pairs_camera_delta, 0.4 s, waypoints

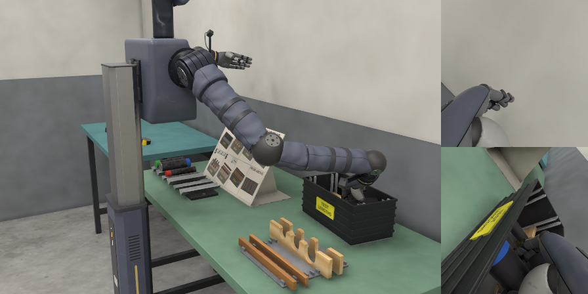R 440 196 1380, 29 88 37, -39 -24 89, 36, tips 18 21 125, 23 71 125, 7 72 126, -10 42 56, -22 42 51. L 117 -391 1941, 92 31 -23, -31 26 -92, 96, tips 15 12 123, 21 -106 124, 4 -106 125, -13 -107 122, -28 -104 102. Base. Camera 637, -1 -97 -26

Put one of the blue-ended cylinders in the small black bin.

R: position x=-3 y=+40 z=+11 rotation rx=-0.2 ry=+0.1 rz=-0.3 grip=-15 thumb thumb_x=+0 thumb_y=+32 thumb_z=-11 index index_x=-1 index_y=-14 index_z=-3 middle middle_x=-1 middle_y=-15 middle_z=-6 ring ring_x=+0 ring_y=-1 ring_z=+0 little little_x=+0 little_y=+0 little_z=+0 | L: position x=-4 y=-1 z=+0 rotation rx=+0.0 ry=+0.1 rz=-0.2 | base forward=+0 left=+0 turn_left=+0.0
